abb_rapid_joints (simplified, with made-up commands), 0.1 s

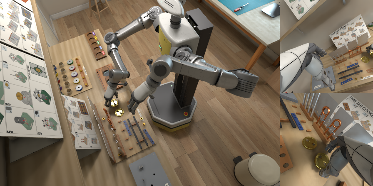R joints 68 21 -80 103 35 -68 66, 583 149 890, 0 0 -100, 80 60 0, 73, tips 11 6 134, 26 96 136, 7 96 135, -11 43 71. L joints 61 126 -30 136 104 -74 57, 423 441 1287, 0 0 -100, -96 -26 0, 104, tips 9 10 133, 25 -112 135, 6 -113 135, -11 -113 131. Torso joints 727. Base. Camera 495 854 2061, -9 -51 -85, -95 31 -8
T_ROB_R: MoveAbsJ [68.3,20.5,-79.5,102.9,35.1,-68.1,65.8], v10, fine, tool0;
T_ROB_R: g_MoveTo 72.9;
T_ROB_R: Set_thumb [11.4,6.4,133.7];
T_ROB_R: Set_index [25.6,95.5,135.5];
T_ROB_R: Set_middle [6.8,95.5,135.2];
T_ROB_R: Set_ring [-10.8,43.4,71.5];
T_ROB_L: MoveAbsJ [61.5,125.9,-29.5,135.5,103.9,-73.6,56.9], v10, fine, tool0;
T_ROB_L: g_MoveTo 103.7;
T_ROB_L: Set_thumb [8.8,10.0,133.1];
T_ROB_L: Set_index [24.9,-112.4,134.9];
T_ROB_L: Set_middle [6.5,-112.6,135.3];
T_ROB_L: Set_ring [-11.3,-113.3,131.3];
Set_torso [726.7];
Set_base [0.0,0.0,0.0];

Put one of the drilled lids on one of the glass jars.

T_ROB_R: MoveAbsJ [67.1,20.0,-80.2,101.7,33.8,-67.1,65.7], v80, fine, tool0;
T_ROB_R: g_MoveTo 73.0;
T_ROB_R: Set_thumb [11.6,6.1,133.7];
T_ROB_R: Set_index [25.6,94.9,135.5];
T_ROB_R: Set_middle [6.8,95.7,135.2];
T_ROB_R: Set_ring [-11.0,43.4,71.6];
